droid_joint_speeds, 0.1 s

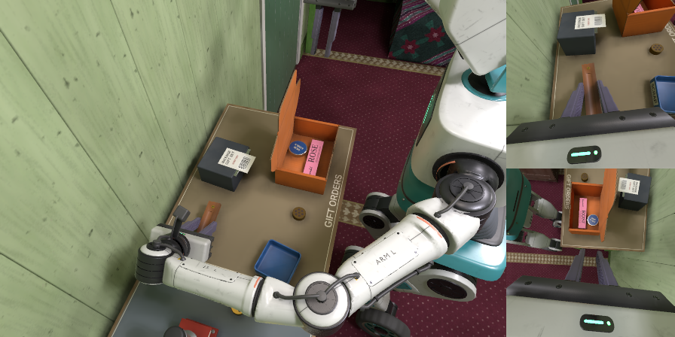R joints 105 39 -75 88 -64 101 -38, 458 -132 246, -5 34 -94, 99 10 -2, 28. L joints 80 63 -83 54 -50 85 -90, 536 401 52, 14 -67 -73, -98 -21 0, 33. Torso joints 262. Base. Camera 210 677 842, 31 -50 -81, -88 -47 -4

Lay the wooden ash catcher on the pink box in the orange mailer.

[0.00, 0.00, 0.00, 0.00, 0.00, 0.00, 0.00, 0.78, 0.06, 0.71, 0.09, 1.22, -0.01, -0.18, 0.49, 0.79, 0.000, 0.000, 0.000, 0.00]
